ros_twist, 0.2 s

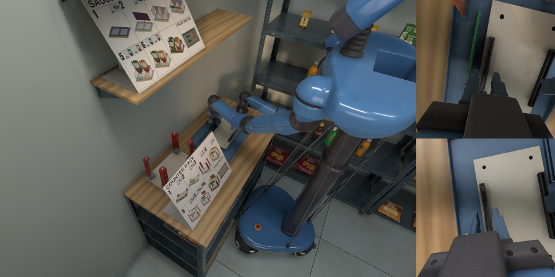R 473 -87 895, -2 50 -87, 100 4 0, 26. L 608 -73 893, 1 -21 -98, -100 -4 0, 26. Base. Camera 56 972 1984, 35 -59 -73, -85 -52 2

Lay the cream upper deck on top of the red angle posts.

right_twist: {linear: {x: 0.000, y: 0.000, z: 0.000}, angular: {x: 0.00, y: 0.00, z: 0.00}}
right_gripper: {position: 0.026}
left_twist: {linear: {x: 0.000, y: 0.000, z: -0.006}, angular: {x: 0.02, y: 0.01, z: -0.05}}
left_gripper: {position: 0.026}
cmd_vel: {linear: {x: 0.000, y: 0.000}, angular: {z: 0.00}}
